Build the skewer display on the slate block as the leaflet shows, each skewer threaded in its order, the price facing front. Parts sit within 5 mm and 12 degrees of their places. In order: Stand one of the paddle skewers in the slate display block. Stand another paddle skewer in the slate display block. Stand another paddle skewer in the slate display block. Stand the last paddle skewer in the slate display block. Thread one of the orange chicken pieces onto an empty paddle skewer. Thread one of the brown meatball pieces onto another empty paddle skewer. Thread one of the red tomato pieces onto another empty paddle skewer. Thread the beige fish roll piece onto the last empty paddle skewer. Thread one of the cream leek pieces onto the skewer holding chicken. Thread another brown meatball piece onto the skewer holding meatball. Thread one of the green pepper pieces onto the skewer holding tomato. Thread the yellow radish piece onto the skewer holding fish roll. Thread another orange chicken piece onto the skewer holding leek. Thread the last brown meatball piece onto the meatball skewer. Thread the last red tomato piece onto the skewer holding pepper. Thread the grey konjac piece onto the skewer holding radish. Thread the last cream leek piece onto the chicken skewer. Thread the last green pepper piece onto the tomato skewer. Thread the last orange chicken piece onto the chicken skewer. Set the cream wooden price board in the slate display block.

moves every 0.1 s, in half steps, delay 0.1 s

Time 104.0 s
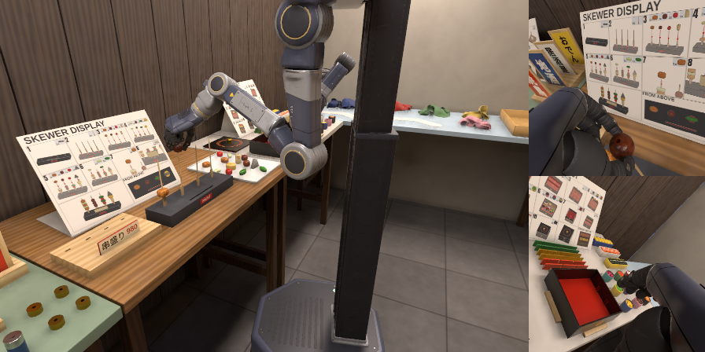C523 R562558625491594533476466591096t515488623i521606624m504606625r487607622l472604602e535564540 L431572483480595524595512530013t516472624i515434625m507455563r489457556l478458551e522564435

L501518499
L503524497
L503532497
L501540499
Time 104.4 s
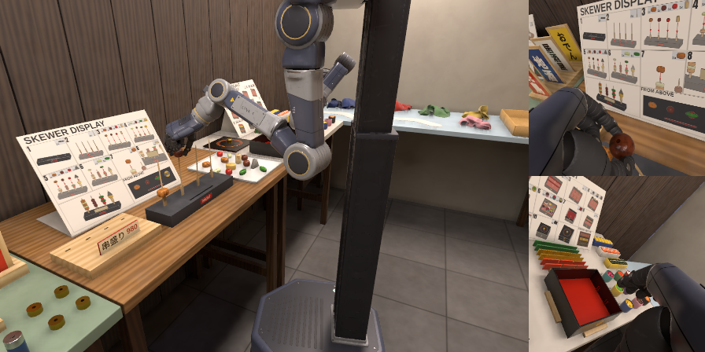C523 R562558625491594533476466591096t515488623i521606624m504606625r487607622l472604602e535564540 L431577483480595524595512530013t516472624i515434625m507455563r489457556l478458551e524564433

L501548499
L500554497
L500554497
L501550499
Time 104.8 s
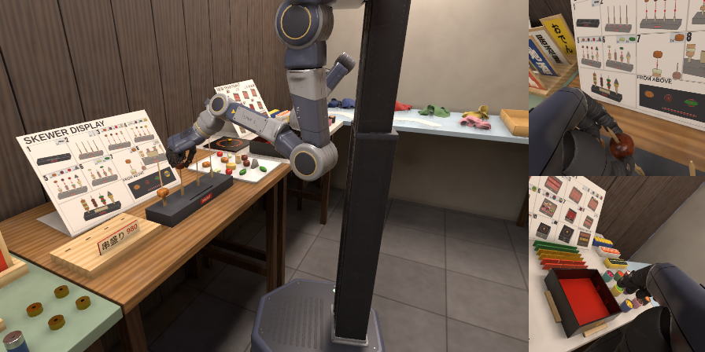C523 R562558625491594533476466591096t515488623i521606624m504606625r487607622l472604602e535564540 L431587483480595524595512530013t516472624i515434625m507455563r489457556l478458551e527563432

L501544499
L501536499
L501526499
L501516499t500495499i501505499
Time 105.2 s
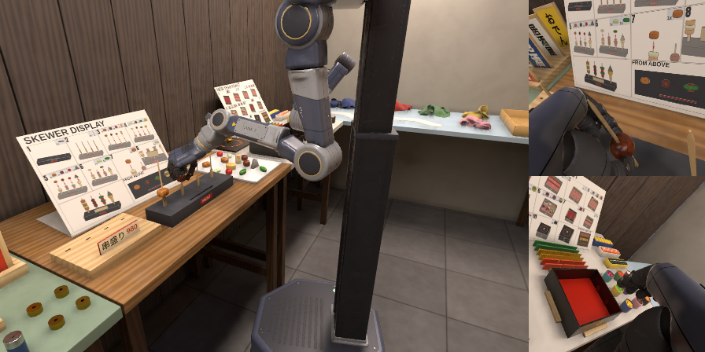C523 R562558625491594533476466591096t515488623i521606624m504606625r487607622l472604602e535564540 L431597483480595524595512530013t516472624i515434625m507455563r489457556l478458551e529563431

L501508499t500499500i500501500
Lt500502500i500498500
Lt500503500i500497500
Lt500504500i500496500
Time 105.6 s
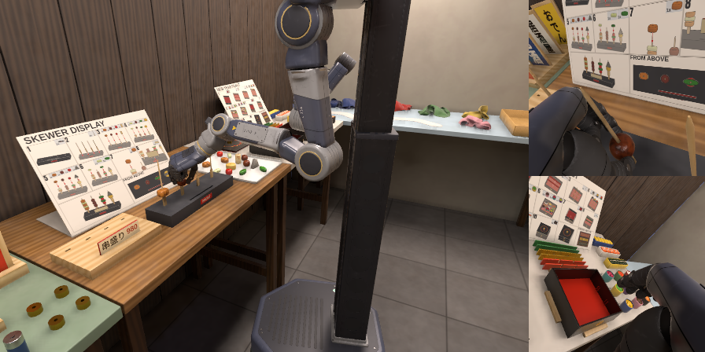C523 R562558625491594533476466591096t515488623i521606624m504606625r487607622l472604602e535564540 L431599483480595524595512530016t516474624i515433625m507455563r489457556l478458551e529563431

Lt500506500i500494500m500501503r500501502l500501501
Li500495500m500501506r500502506l501502505
Lr500501504l500501503
Lm499500506r500500503l501502505
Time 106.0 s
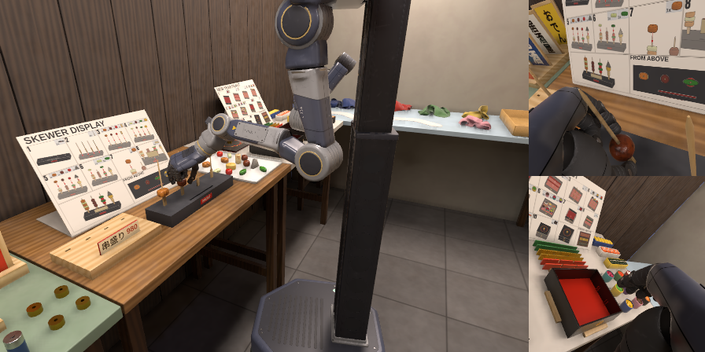C523 R562558625491594533476466591096t515488623i521606624m504606625r487607622l472604602e535564540 L431599483480595524595512530024t516480624i515426625m507456567r490459560l478459554e529563431

L501490496i500499500m499501505r500501505l500500503
L503478494m500501505
L503458494t500501500m500500502l500500502
L501436496m500500501r500500502
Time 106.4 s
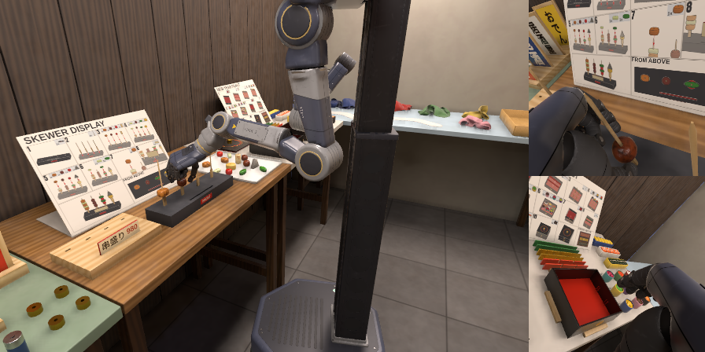C523 R562558625491594533476466591096t515488623i521606624m504606625r487607622l472604602e535564540 L431596482480595524595512530025t516481624i515425626m506457573r490460565l478460557e529563431

L500416497
L503402497l501500501
L504404499500502500500
L504416501l501501501
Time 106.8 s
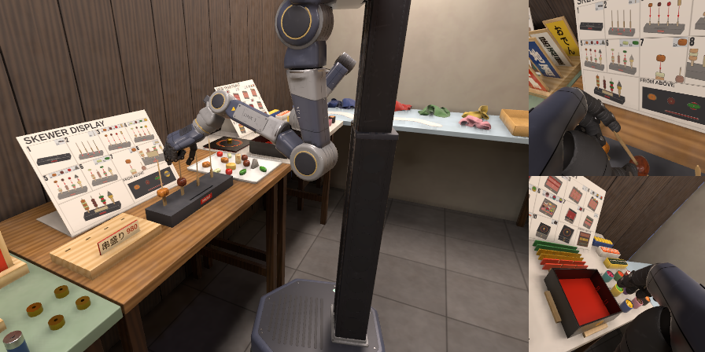C523 R562558625491594533476466591096t515488623i521606624m504606625r487607622l472604602e535564540 L431577482480595525595513530025t516481624i515425626m506457574r490460566l478460559e524564434

L511436523499510499500
L522454548500522497500
L532476572501528496500
L540494587500528494500
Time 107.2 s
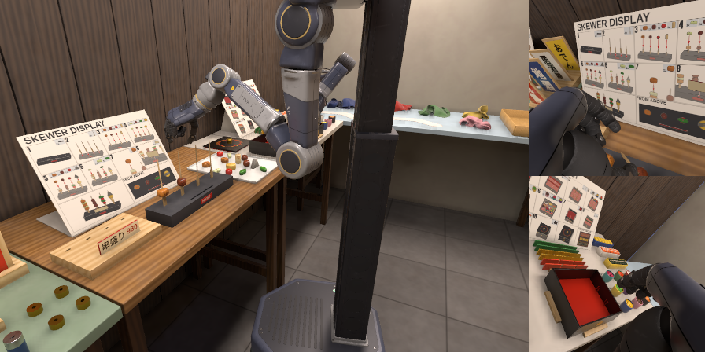C523 R562558625491594533476466591096t515488623i521606624m504606625r487607622l472604602e535564540 L434565487483595526597512522025t516481624i515425626m506457574r490460566l479461560e518564437

L544508594500526494500
L543514595501526496500
L541520594501526496500
L540522592501524496500
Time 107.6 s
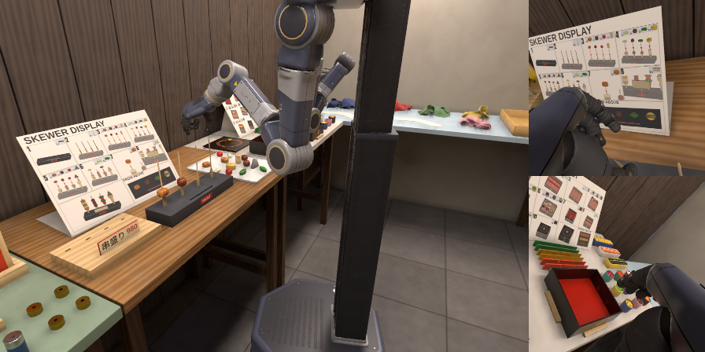C523 R562558625491594533476466591096t515488623i521606624m504606625r487607622l472604602e535564540 L443566508492595529600508502025t516481624i515425626m506457574r490460566l479461560e512564440

L539528591501524496500
L539538588501526496500
L537550581501526496500
L536562571501526496500
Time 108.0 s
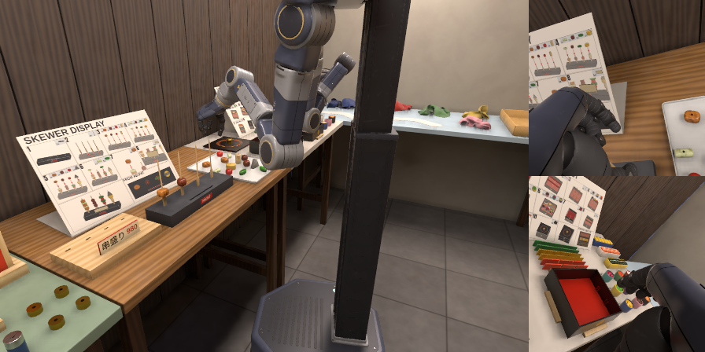C523 R562558625491594533476466591096t515488623i521606624m504606625r487607622l472604602e535564540 L453574531502596529598504480025t516481624i515425626m506457574r490460566l479461560e506562446

L531578554501526496500
L524590536501526496500
L517594517501524496500
L508592503503522497500
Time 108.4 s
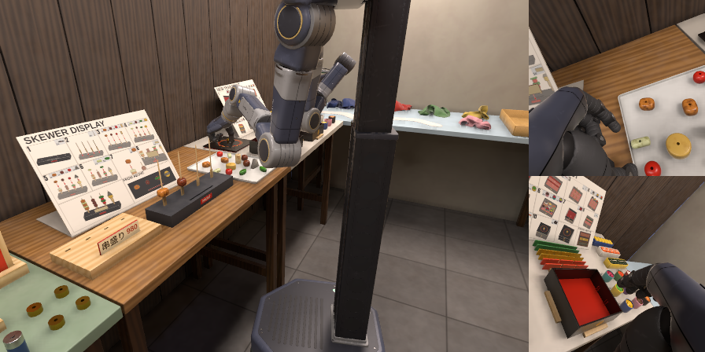C523 R562558625491594533476466591096t515488623i521606624m504606625r487607622l472604602e535564540 L459592542511595528592501461025t516481624i515425626m506457574r490460566l479461560e507563445

L504572496501514499500
L500546494
L500524494
hold
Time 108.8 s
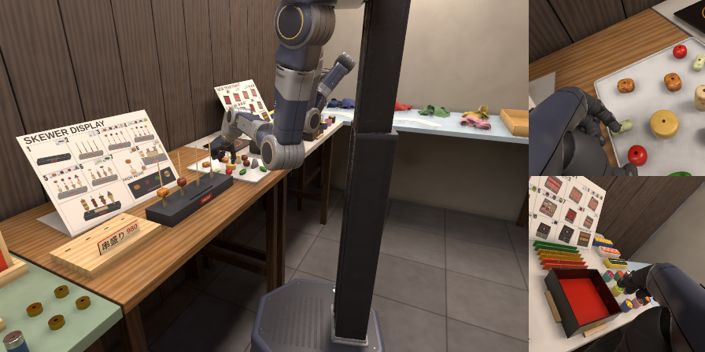C523 R562558625491594533476466591096t515488623i521606624m504606625r487607622l472604602e535564540 L460605542514595527589500454025t516481624i515425626m506457574r490460566l479461560e508563444

hold
hold
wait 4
L503504503
L506512506
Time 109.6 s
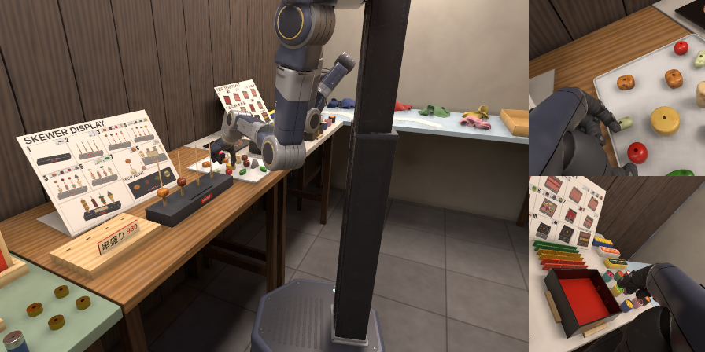C523 R562558625491594533476466591096t515488623i521606624m504606625r487607622l472604602e535564540 L460606542514595527589500454025t516481624i515425626m506457574r490460566l479461560e509563444

L507522510
L507526510
L506528506
L504526501t500497500i500504500
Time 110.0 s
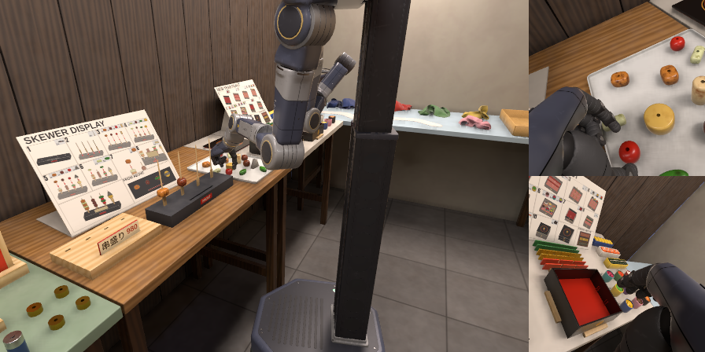C523 R562558625491594533476466591096t515488623i521606624m504606625r487607622l472604602e535564540 L461611544514595527589500454025t516481624i515425626m506457574r490460566l479461560e508563445

L501522499t499489500i500512500
L500516497t499489500i500512500
L500508497t500490500i500506499
Lt500501500i500502499
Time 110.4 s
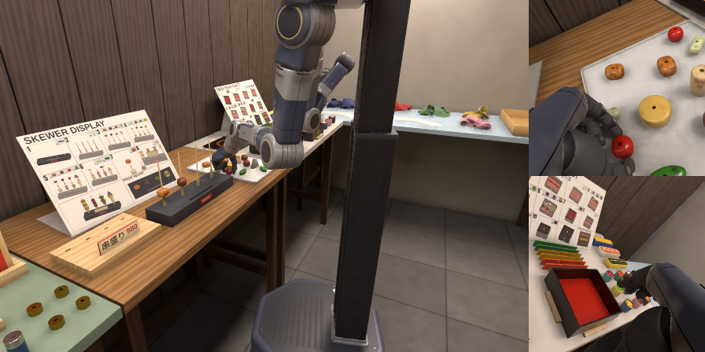C523 R562558625491594533476466591096t515488623i521606624m504606625r487607622l472604602e535564540 L461616544514595527589500454013t515473624i515434626m506457574r490460566l479461560e508563445

Lt501498499i501507498m500500499r500499499l500500499
Lt501493498i501511498m500500497r500500497l500500497
Lt501489497i501511497l501500497
Lm500500497r500500497l501499497
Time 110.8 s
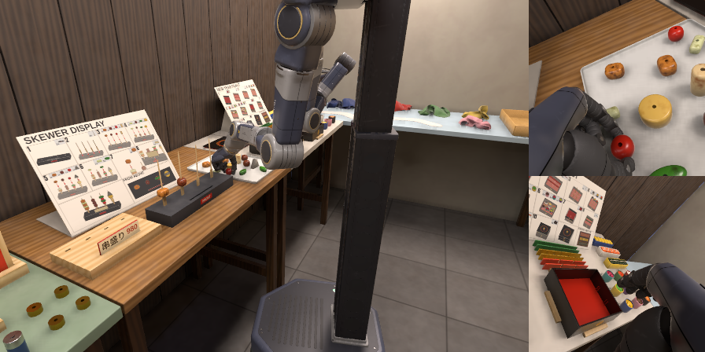C523 R562558625491594533476466591096t515488623i521606624m504606625r487607622l472604602e535564540 L461616544514595527589500454012t515474624i515437625m506457572r490460564l479461558e508563445

Lt501488497i502511497m500500497r500500497l501499497
Lm500500497r500500497
Lm500500497r500500497l500500498
hold
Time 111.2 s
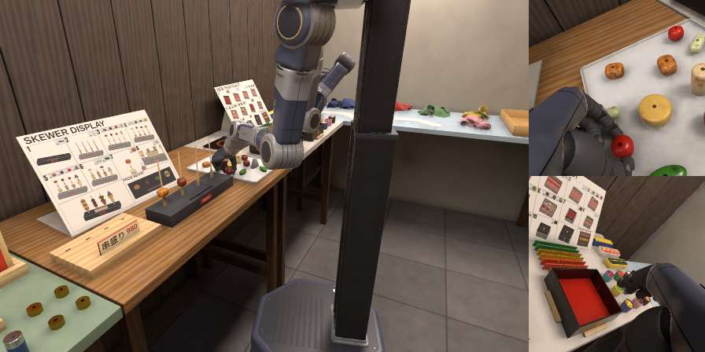C523 R562558625491594533476466591096t515488623i521606624m504606625r487607622l472604602e535564540 L461616544514595527589500454012t515473624i516437625m506456568r490460561l479460554e508563445

Lm500500497r500499497l500500498
hold
L501498499m500500497r500499498l500499498
L501488499
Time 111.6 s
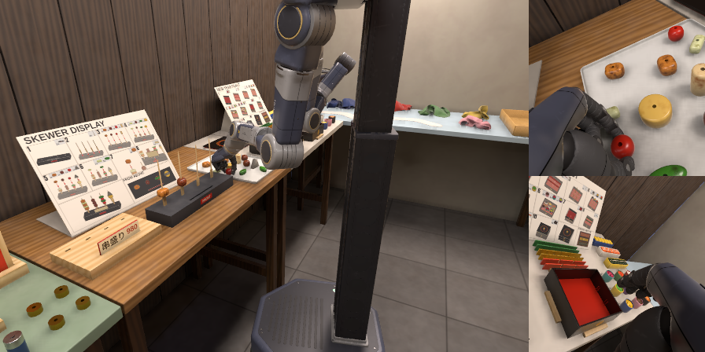C523 R562558625491594533476466591096t515488623i521606624m504606625r487607622l472604602e535564540 L461616544514595527589500454012t515473624i516437625m506456565r490459558l479460552e508563445

L501474499
L500456497500498500500i501511497m500499499r500499499l500499499
L501440496500494500500
L501422493500486500500
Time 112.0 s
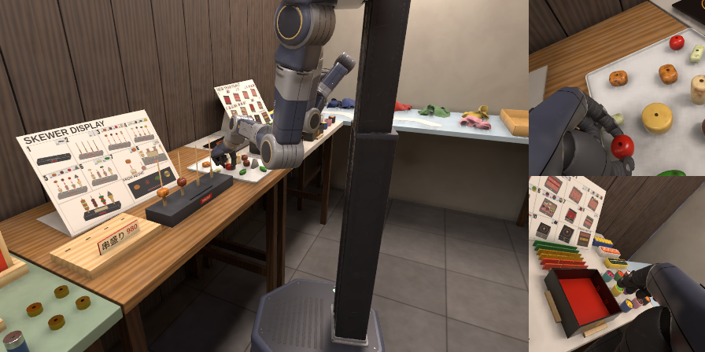C523 R562558625491594533476466591096t515488623i521606624m504606625r487607622l472604602e535564540 L461607544514595527590500456012t515473624i515436625m506456563r490458556l478459551e508563445

L500410489500478500500m500499500r499498499
L499404482500474500500
L496404473500472500500
L491408459500470500500
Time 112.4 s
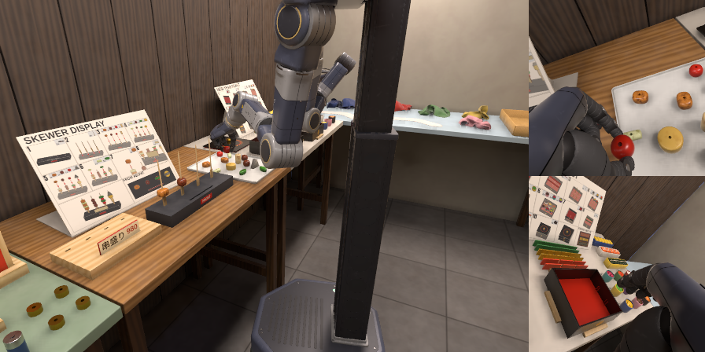C523 R562558625491594533476466591096t515488623i521606624m504606625r487607622l472604602e535564540 L461590541509595530596500471012t515473624i515436625m506455563r490457556l478458551e507563446

L486414446500470500500
L482424433500472500500
L475436423500472500500
L471452416499472499500
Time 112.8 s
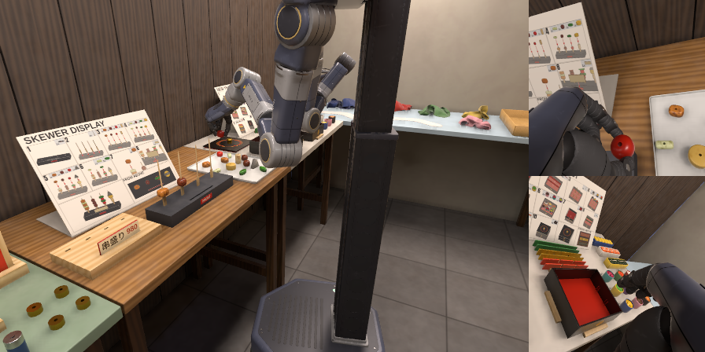C523 R562558625491594533476466591096t515488623i521606624m504606625r487607622l472604602e535564540 L457572529502595531600500492012t515473624i515436625m506455563r489457556l478458551e507562447

L468466411499470499500
L464478406500470500500
L461488406499472501500
L464498412499474501500
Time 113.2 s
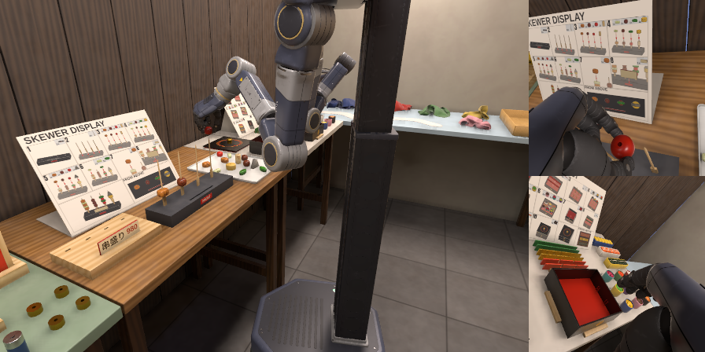C523 R562558625491594533476466591096t515488623i521606624m504606625r487607622l472604602e535564540 L448565507495595531599500517012t515473624i515436625m506455563r489457556l478458551e511563442

L470502423500476500500
L477502445500484500500
L486502466500490500500
L493502484
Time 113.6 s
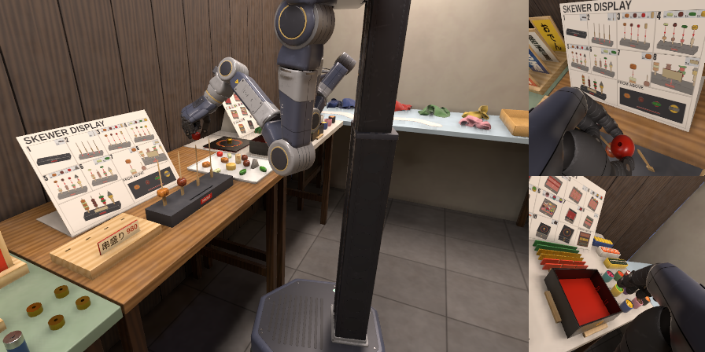C523 R562558625491594533476466591096t515488623i521606624m504606625r487607622l472604602e535564540 L442566495491595530595500530012t515473624i515436625m506455563r489457556l478458551e514564439

hold
hold
hold
hold
L503500503499500499500
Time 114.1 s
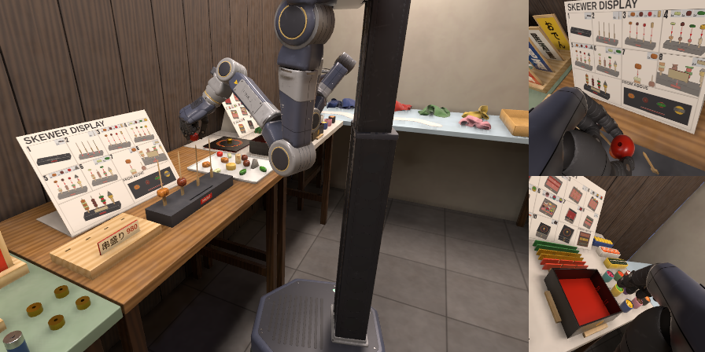C523 R562558625491594533476466591096t515488623i521606624m504606625r487607622l472604602e535564540 L442566495491595530595500530012t515473624i515436625m506455563r489457556l478458551e514564439

L500502508497500497500
L498504516497500494500
L497506520499500493500
L497506517499500493500
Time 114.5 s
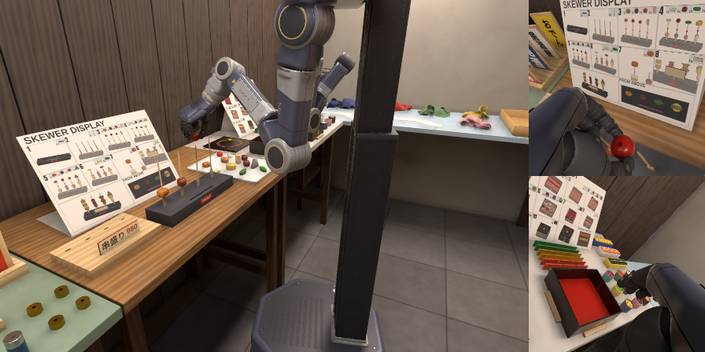C523 R562558625491594533476466591096t515488623i521606624m504606625r487607622l472604602e535564540 L441567497494596528595497530012t515473624i515436625m506455563r489457556l478458551e511564441

L498504510
L500504503
L503506500501500499500t500488497
L503510497
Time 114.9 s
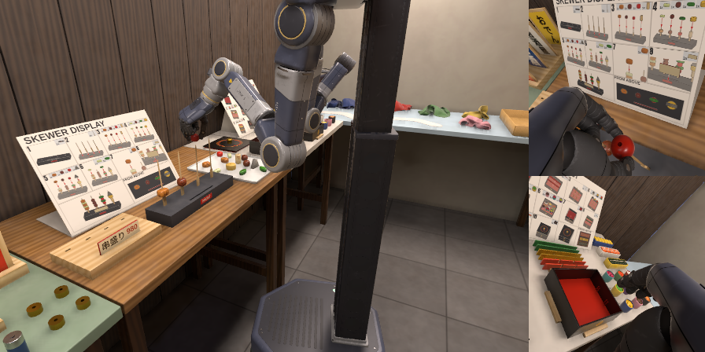C523 R562558625491594533476466591096t515488623i521606624m504606625r487607622l472604602e535564540 L441568500496596528595495530012t515473624i515436625m506455563r489457556l478458551e509563443

L500510497
L501512499
L501514499
L503516497
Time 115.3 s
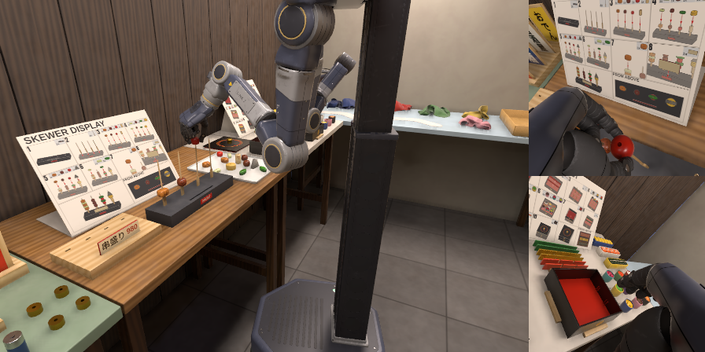C523 R562558625491594533476466591096t515488623i521606624m504606625r487607622l472604602e535564540 L441571500497596528595494530012t514473624i515436625m506455563r489457556l478458551e510563442

L503516497
L501518499
L500520500
L499526499
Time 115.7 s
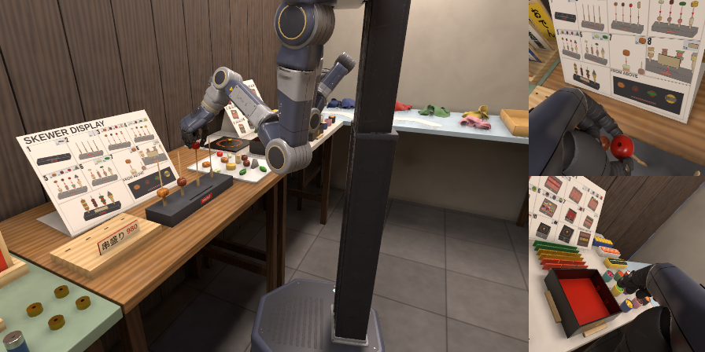C523 R562558625491594533476466591096t515488623i521606624m504606625r487607622l472604602e535564540 L441576500497596528595494530012t514473624i515436625m506455563r489457556l478458551e512564441

L499536499
L499546499
L499550499
L500554500
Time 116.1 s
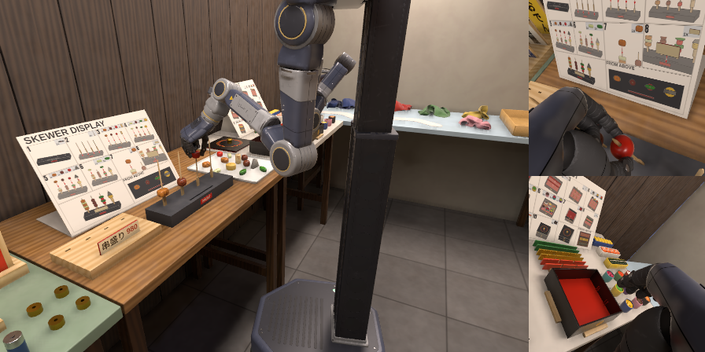C523 R562558625491594533476466591096t515488623i521606624m504606625r487607622l472604602e535564540 L440585500497596528595494530012t514473624i515436625m506455563r489457556l478458551e516564438

L499554501
L499548501
L499538499
L500530497
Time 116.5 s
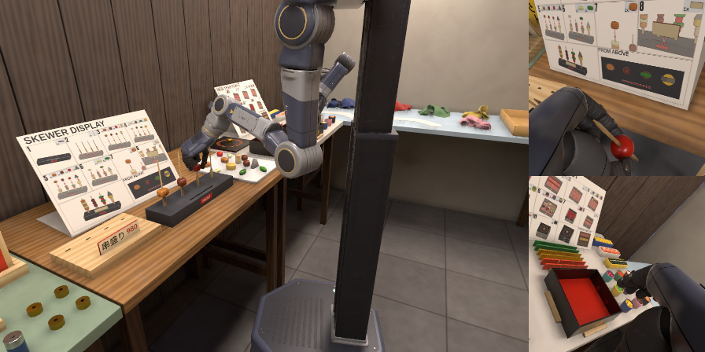C523 R562558625491594533476466591096t515488623i521606624m504606625r487607622l472604602e535564540 L440596500497596528595494530012t514473624i515436625m506455563r489457556l478458551e518564436

L501522499t501491498i501508498
L501512499t500497499i500503499
Lt500501500i500499500
L501500499t500502500i500498500
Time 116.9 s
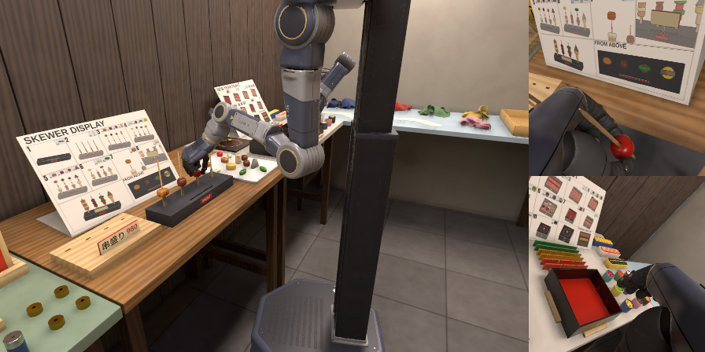C523 R562558625491594533476466591096t515488623i521606624m504606625r487607622l472604602e535564540 L439599500497596528595494530013t514473624i515436625m506455563r489457556l478458551e519564436

Lt500503500i500497500
Lt500504500i500496500
Lt501506500i500493500m500502503r500502504l501501504
Lt501503500m500501506r500501503l500501503
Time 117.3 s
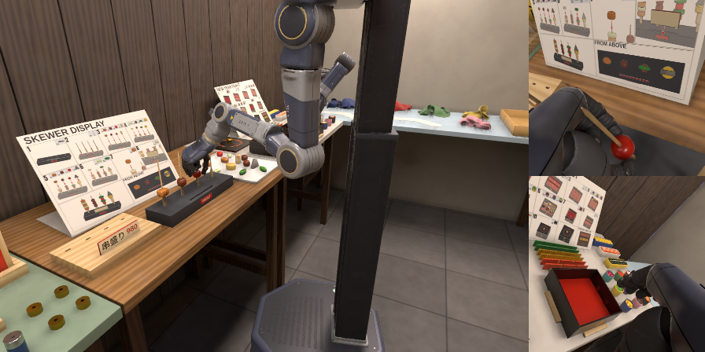C523 R562558625491594533476466591096t515488623i521606624m504606625r487607622l472604602e535564540 L439599500497596528595494530021t514478624i515430626m506455564r490457557l478459551e519564436

Lt501502500m500500506r500502506l501502505
L501496499m500500506r500501504l500501503
L500484497m500500505r500500504l500500503
L501470496m500501504r500500502l500500503
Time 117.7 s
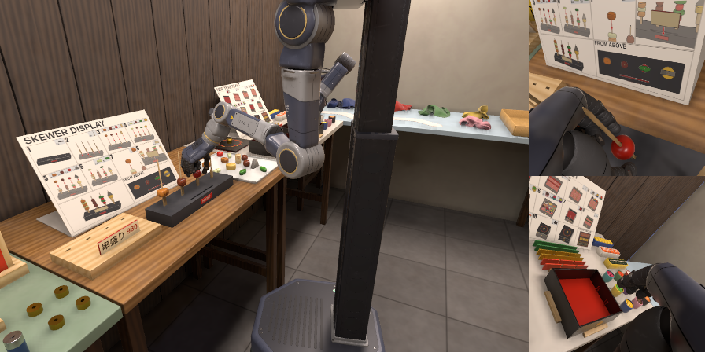C523 R562558625491594533476466591096t515488623i521606624m504606625r487607622l472604602e535564540 L439599500497596528595494530024t515480624i515427625m506456571r490459562l478460556e519564436

L503448494m500500502r500500502l501500502
L503426494m500500501r500500502
L503408497r500500502l501500501
L501400499t500499501i500502500r500501501
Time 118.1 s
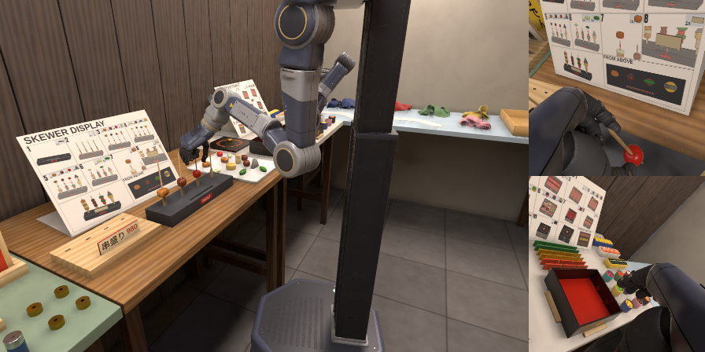C523 R562558625491594533476466591096t515488623i521606624m504606625r487607622l472604602e535564540 L440583500496596528595495531024t515480624i515426626m507456574r490459565l479460559e515564439

L503406500i500501500r500501501
L507422510500502500500t500499500
L518450536503506503500
L528478563506510503500
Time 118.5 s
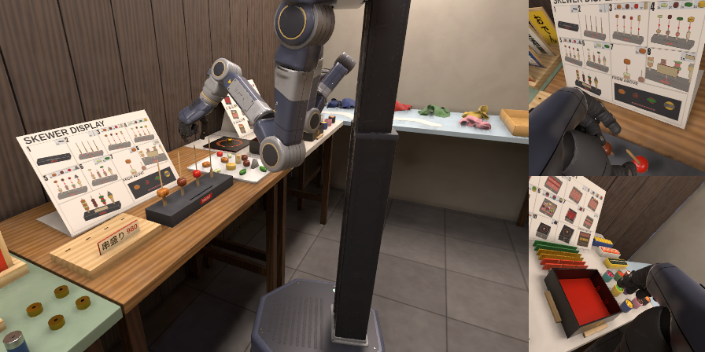C523 R562558625491594533476466591096t515488623i521606624m504606625r487607622l472604602e535564540 L441566503496596529596495528022t515479624i515427626m507456574r490460566l479460559e507563445

L536502582506510503500
L539518591504508501500
L540528592506508503500
L542532591506508503500
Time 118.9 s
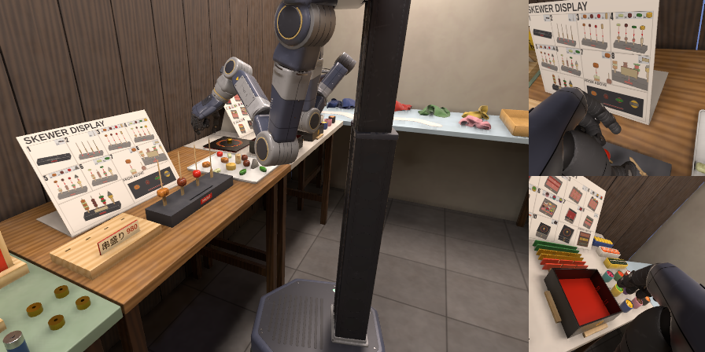C523 R562558625491594533476466591096t515488623i521606624m504606625r487607622l472604602e535564540 L449569523496594533598496522022t515479624i515427626m507456574r490460566l479460559e504561450

L543536590506508503500
L542536588506508503500
L542536588506508503500
L542538588506510503500
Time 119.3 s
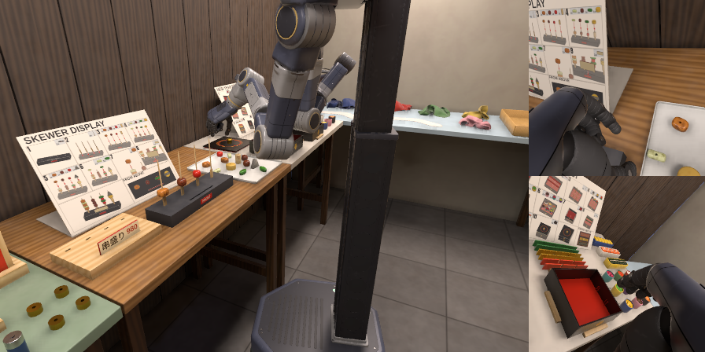C523 R562558625491594533476466591096t515488623i521606624m504606625r487607622l472604602e535564540 L458578543496593536599498516022t515479624i515427626m507456574r490460566l479460559e502559457

L543540587506510503500
L542542585506508503500
L542546582506508503500
L537552575507508501500
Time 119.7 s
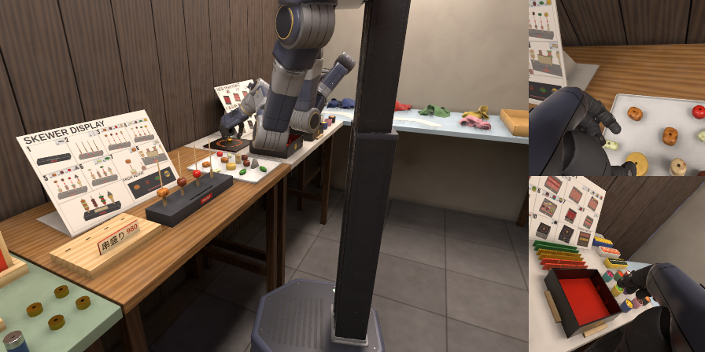C523 R562558625491594533476466591096t515488623i521606624m504606625r487607622l472604602e535564540 L467587563497592539600499509022t515479624i515427626m507456574r490460566l479460559e501555467

L529562561506508500500
L521564541504508501500
L510552518
L503534503
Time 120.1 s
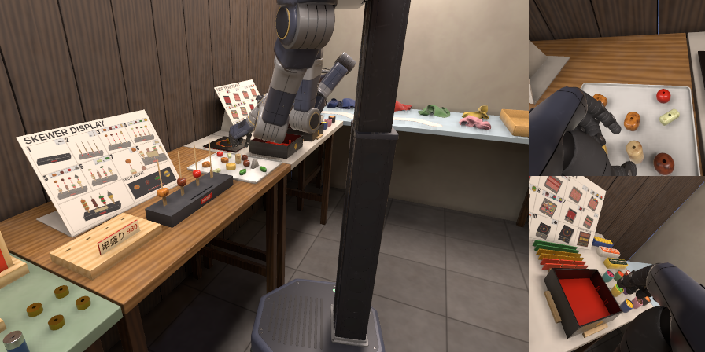C523 R562558625491594533476466591096t515488623i521606624m504606625r487607622l472604602e535564540 L472600573498591542600500504022t515479624i515427626m507456574r490460566l479460559e502553473

L500514497
hold
L501500496
hold
L499500499
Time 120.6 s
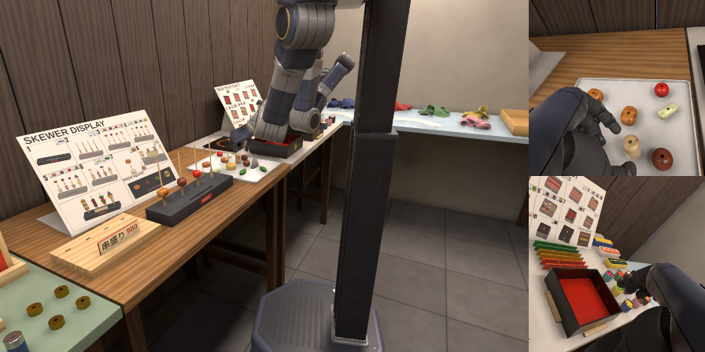C523 R562558625491594533476466591096t515488623i521606624m504606625r487607622l472604602e535564540 L472603573498591542600500504022t515479624i515427626m507456574r490460566l479460559e502553473

L494504503
L490510507
L489518511
L489526511
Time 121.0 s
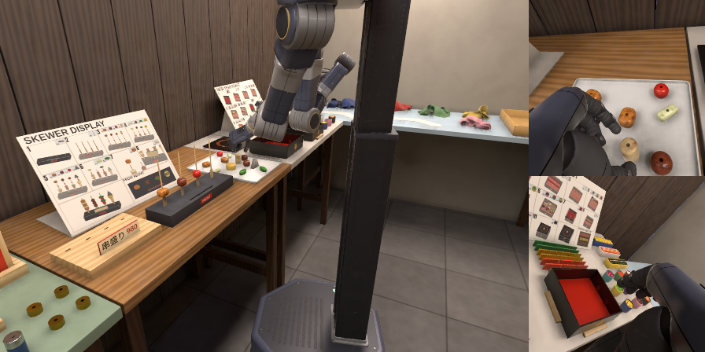C523 R562558625491594533476466591096t515488623i521606624m504606625r487607622l472604602e535564540 L470605574498591542600500504022t515479624i515427626m507456574r490460566l479460559e502551476

L493526507
L499526501t500496500i500505500
L501522499t500489500i500512500
L501518496t500489500i501512500
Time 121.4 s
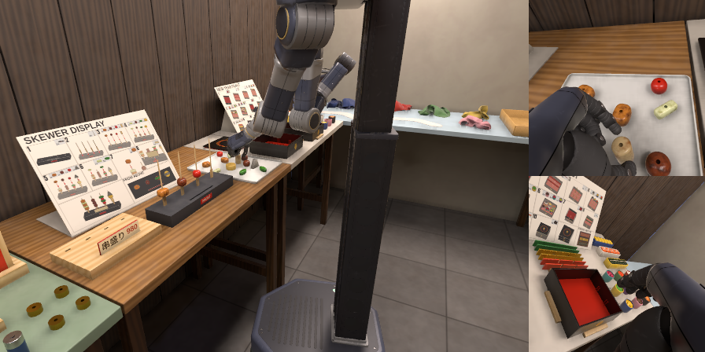C523 R562558625491594533476466591096t515488623i521606624m504606625r487607622l472604602e535564540 L469611576498591542600500504015t515475624i515432626m507456574r490460566l479460559e502550478

Lt500490500i500506500
Lt500500499i500503499
Lt500496498i501508497m500500499r500500499l500500499
Lt501492497i502512496m500500497r500500497l500500497
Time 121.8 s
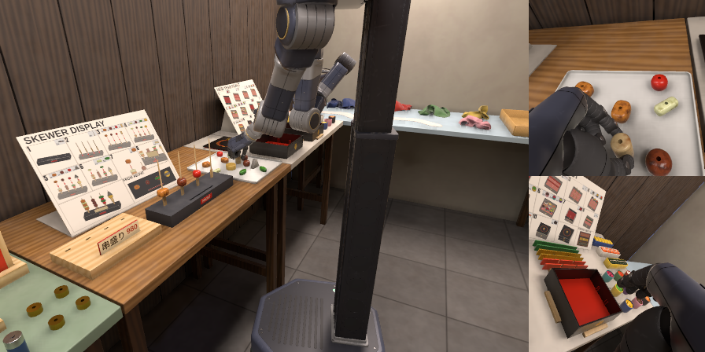C523 R562558625491594533476466591096t515488623i521606624m504606625r487607622l472604602e535564540 L469612576498591542600500504010t515472624i515437626m507456574r490460566l479460559e502550478

L501500499t501489497i502511497
Lt501488497m500500497r500500497
Lm500500497r500500497l501499498
Lm500500497l501499498
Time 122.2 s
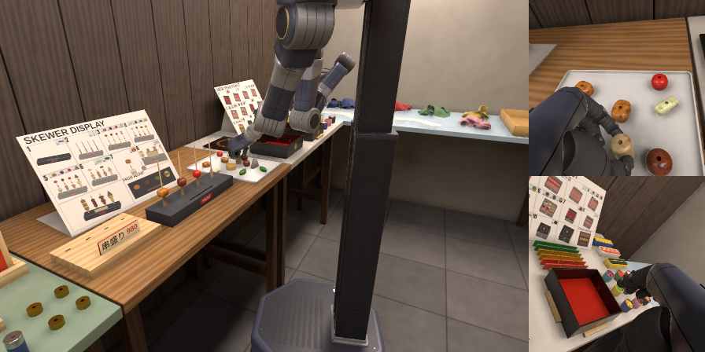C523 R562558625491594533476466591096t515488623i521606624m504606625r487607622l472604602e535564540 L469612576498591542600500504010t515471624i516438625m507456570r490460562l479460556e502550478

Lm500500497r500500497l501499498
Lm500500497l500500498
Lm500500497r500499497l500500498
hold
L500496497m500500497r500499498l500499498
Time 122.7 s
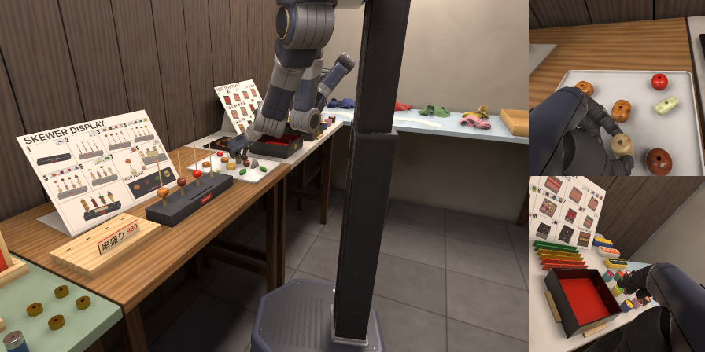C523 R562558625491594533476466591096t515488623i521606624m504606625r487607622l472604602e535564540 L469612576498591542600500504010t515471624i516438625m507456566r490460559l479459553e502550478

L500488497
L500474497
L501456496t502489497m500499499r500499499
L499442487501498501500
